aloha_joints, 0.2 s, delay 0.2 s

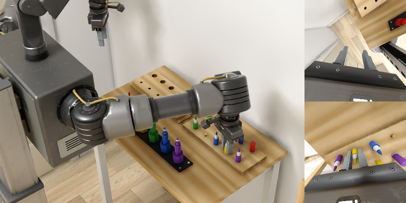R joints 96 30 -125 89 -58 6 -20, 557 -283 35, 0 0 -100, 18 98 0, 18. L joints 124 48 -120 121 -75 17 117, 451 336 231, 1 0 -100, -68 -73 0, 45. Torso joints 716. Base. Camera -373 -1194 1316, 44 64 -64, 80 -59 -5
[2.159, 0.839, -2.089, 2.115, -1.314, 0.289, 2.036, 0.41, 1.676, 0.519, -2.181, 1.549, -1.016, 0.102, -0.358, 0.16, 0.716, 0.000, 0.000, 0.000]

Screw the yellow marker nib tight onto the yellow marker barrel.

[2.160, 0.840, -2.089, 2.118, -1.314, 0.289, 2.037, 0.41, 1.760, 0.535, -2.158, 1.620, -1.075, 0.138, -0.365, 0.11, 0.716, 0.000, 0.000, 0.000]
